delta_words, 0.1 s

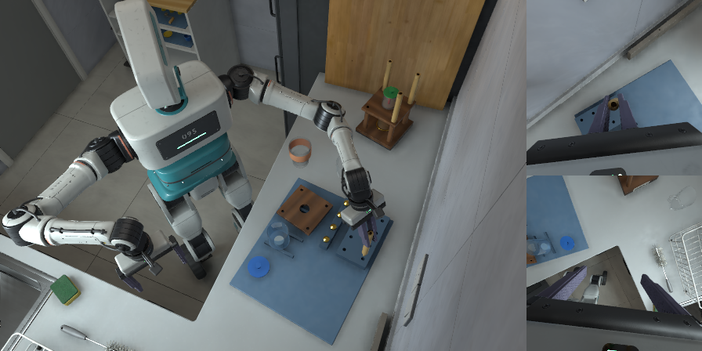R -391 1103 404, 0 100 0, -84 0 -55, 128. L 213 1236 536, 20 94 -27, -81 0 -59, 19. Base. Camera 2198, -8 84 54, 100 10 0

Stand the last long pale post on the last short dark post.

L up 1 away 4 tipaway 0 close 18 B500500500
